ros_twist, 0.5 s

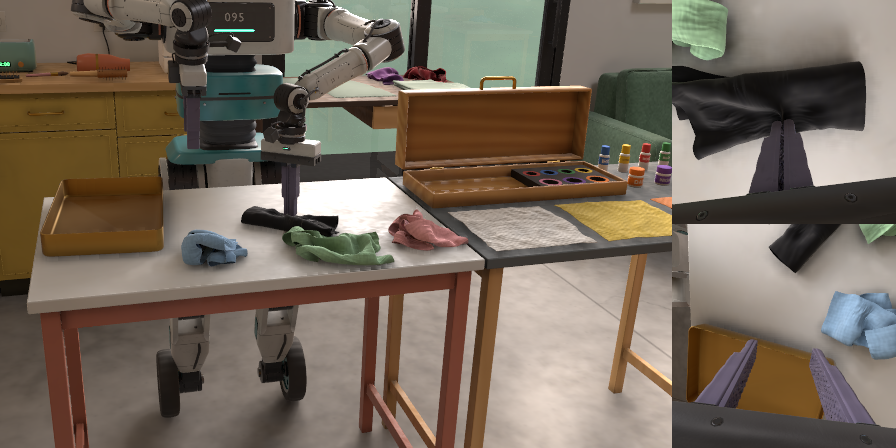R 517 -149 227, -26 0 -97, 97 -2 -26, 65. L 471 74 28, 0 0 -100, -58 -82 0, 2. Base. Camera 2111 -300 618, -90 27 -35, 27 96 3

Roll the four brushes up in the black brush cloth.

right_twist: {linear: {x: 0.000, y: 0.000, z: 0.000}, angular: {x: 0.00, y: 0.00, z: 0.00}}
right_gripper: {position: 0.065}
left_twist: {linear: {x: 0.012, y: -0.009, z: 0.044}, angular: {x: 0.00, y: 0.00, z: 0.00}}
left_gripper: {position: 0.000}
cmd_vel: {linear: {x: 0.000, y: 0.000}, angular: {z: 0.000}}
